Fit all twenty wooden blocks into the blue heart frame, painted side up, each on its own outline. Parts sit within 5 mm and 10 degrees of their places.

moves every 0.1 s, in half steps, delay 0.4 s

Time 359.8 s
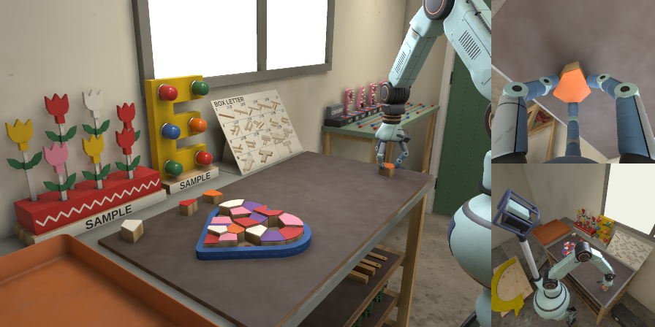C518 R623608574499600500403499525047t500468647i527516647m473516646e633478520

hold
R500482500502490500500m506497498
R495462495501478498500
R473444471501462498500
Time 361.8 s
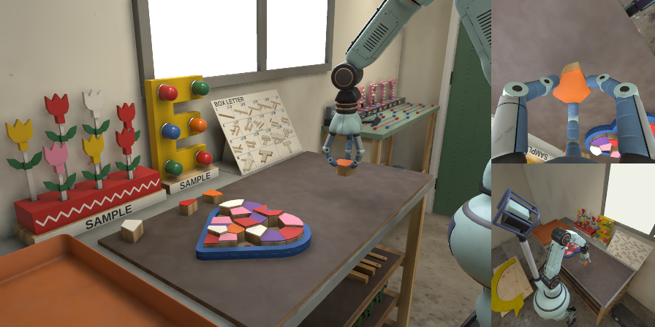C518 R568587517505600506461507408045t500469646i526515647m473516646e617462483

R411504410497444495500
R413506409497444495500
R413508407495442495500
R413512409495444495500
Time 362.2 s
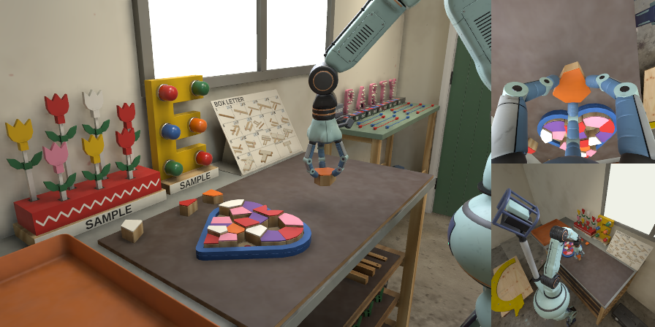C518 R549587496506600507504507400045t500469646i526514647m473515646e607465476

R416514413495444495500
R427518425497448495500
R441520440497454497500
R462518460498468499500
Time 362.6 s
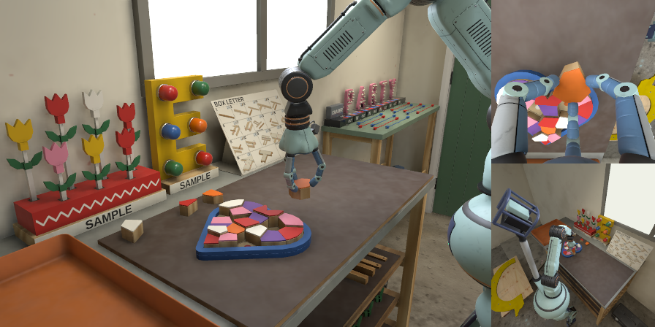C518 R530588476508599508546503411045t500469646i526514646m473515646e595472468

R479514478498480499500
R492508492
R498502499498498500500
R500500500
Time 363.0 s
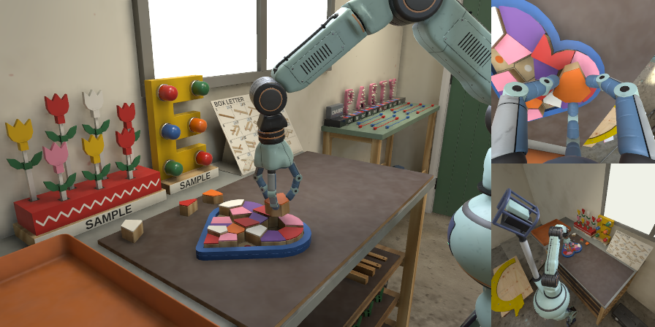C518 R515592461509599510575499434045t500469646i526514646m473515646e583482461

hold
hold
R502506500
R502512500500502502500
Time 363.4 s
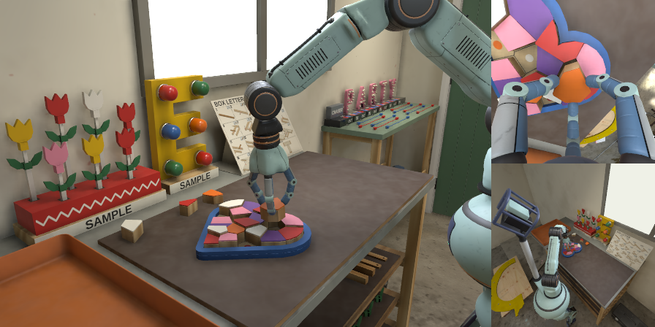C518 R513593459509599509579498438045t500469646i526514646m473515646e581485459

R502518500
R500520500
R497516503
R493508504
R495506503497500503500
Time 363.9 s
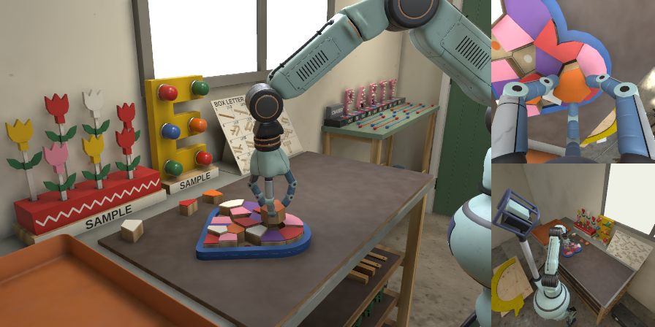C518 R514595459509599509578499438045t500469646i526514646m473515646e580485459

R500508502495500505500
R505516503492500510500
R505522505489500513500
R505522505490500509500
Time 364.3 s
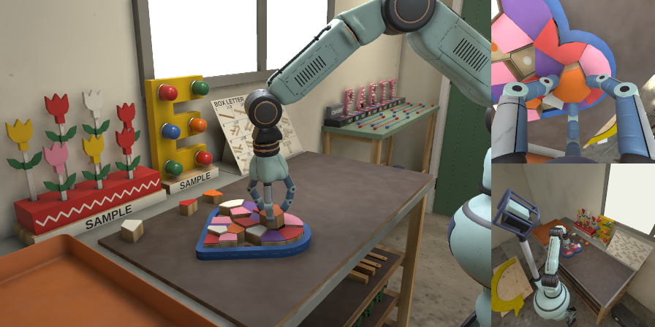C518 R513598459508599509578499438045t500469646i526514646m473515646e579487459

R502518501495500505500
R502510500
Ri494495498m506495498
R500500500
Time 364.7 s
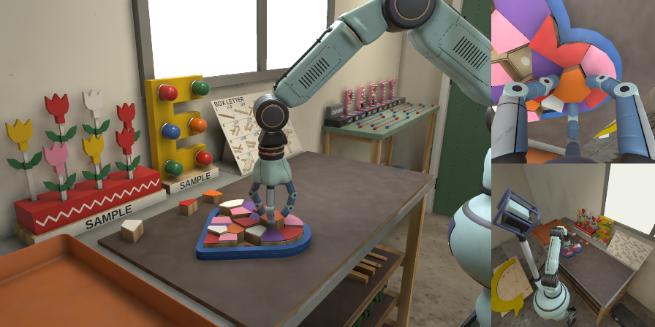C518 R513602460501600502578500438045t500469646i526514646m473515646e580485461

hold
Rt500505499i495497499m504497499
Rt500502500i498499500m501499500
Rt500499500i501500500m499501500
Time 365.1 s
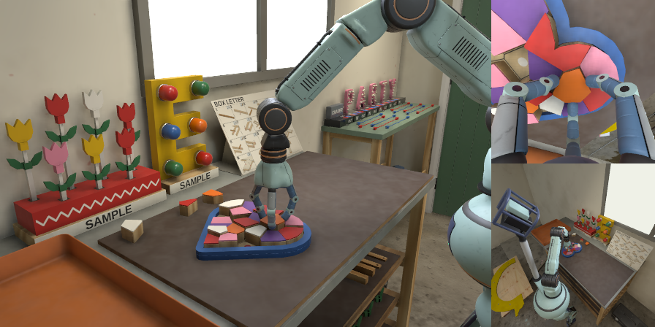C518 R514604460500600501578501438045t500469646i526514646m473515646e580485462

Rt500497500i503501500m497502500
Rt500497500i503502500
hold
Ri502501500
hold
R500498500t500505500i497499500m504498500
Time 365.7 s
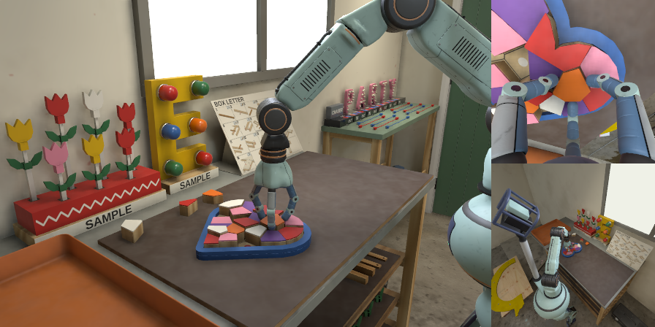C518 R514604460500600501578501438049t500466647i527515647m471516646e580486462

R500484500500504500500
R500468508500506500500t500505500m504498500
R500462543500510500500t500503499i496497499m504498499
R499462582498514500500t500501500i500499500m500501500
R496472608498516500500m501500500
R495482620500516500500i501501500
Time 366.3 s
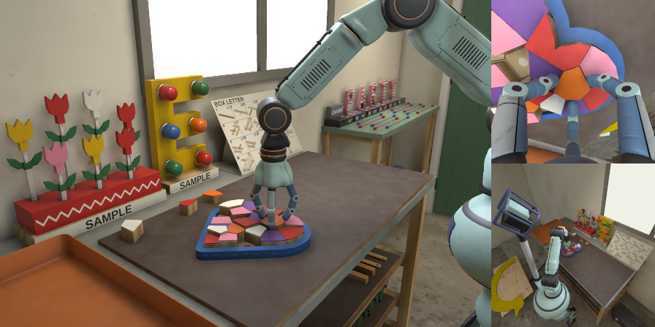C518 R514603460500600501578501437047t500469647i527516647m472515646e581485462

R496492622502516500500
R496494624502516500500
R496498624500516500500
R496500622500516502500
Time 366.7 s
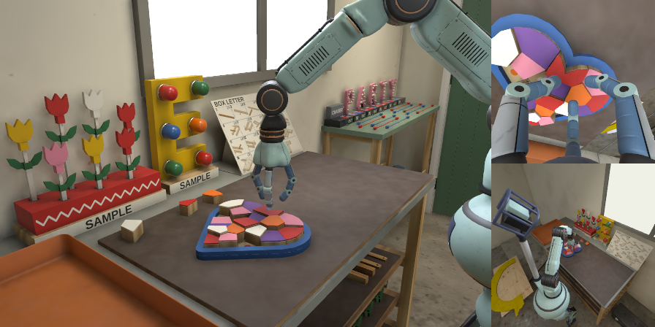C518 R513595476499600500571500430042t500471647i525514646m474515646e584482470

R496502622502516501500
R496502624502516500500
R498506622500516500500
R496508622500516502500
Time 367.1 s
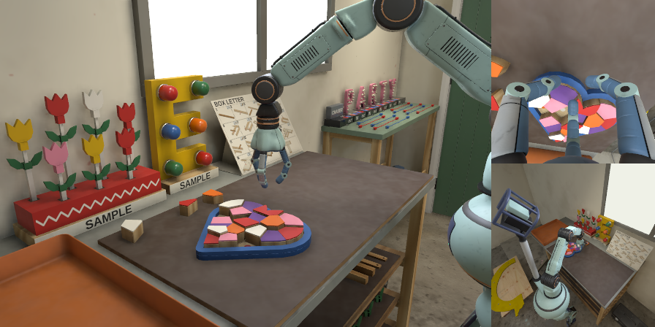C518 R512593502500600500562500422042t500471647i525515646m475514646e584486482

R495512620502514501500
R497516618502514500500
R497520601500514500500
R496520581500514502500
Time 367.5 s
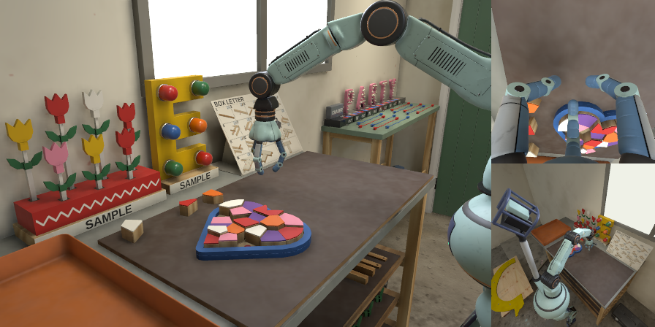C518 R512594529500600500552500415042t500471647i525515646m475514646e583495495

R498516554502510501500
R499512529502506500500
R498508511
R499504504
